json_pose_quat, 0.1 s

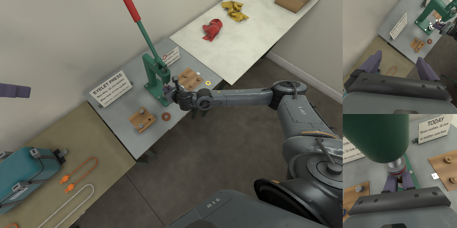R 576 -197 105, 81 8 -59, 9 -100 0, 18. L 571 249 470, 29 -31 -91, -72 -69 1, 94. Base. Camera 209 -27 750, 32 -18 -93, -48 -88 0
{"right": {"position": [0.576, -0.197, 0.105], "rotation": [0.023, -0.889, -0.042, -0.455], "gripper": 0.018}, "left": {"position": [0.571, 0.249, 0.470], "rotation": [0.089, 0.898, -0.383, 0.199], "gripper": 0.094}, "base": [0.000, 0.000, 0.000]}

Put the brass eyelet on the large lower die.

{"right": {"position": [0.576, -0.197, 0.103], "gripper": 0.013}}
